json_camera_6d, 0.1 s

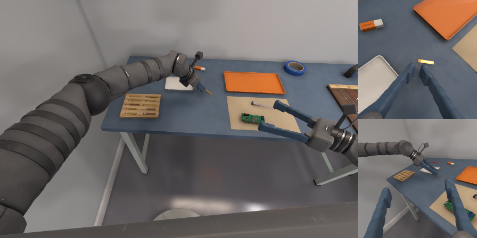R 300 -13 539, -75 -40 52, 66 -52 55, 124. L 110 -161 829, 49 19 85, 58 66 -48, 11. Camera 617, 0 -59 -81
{"right": {"position": [0.300, -0.013, 0.539], "rotation": [-0.051, -0.751, -0.659, 0.655, -0.523, 0.545], "gripper": 0.124}, "left": {"position": [0.110, -0.161, 0.829], "rotation": [0.650, -0.730, -0.212, 0.583, 0.658, -0.477], "gripper": 0.011}}

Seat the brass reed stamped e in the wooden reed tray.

{"right": {"position": [0.300, -0.013, 0.539], "rotation": [-0.051, -0.751, -0.659, 0.655, -0.523, 0.545], "gripper": 0.124}, "left": {"position": [0.120, -0.162, 0.831], "rotation": [0.640, -0.734, -0.228, 0.583, 0.656, -0.479], "gripper": 0.011}}
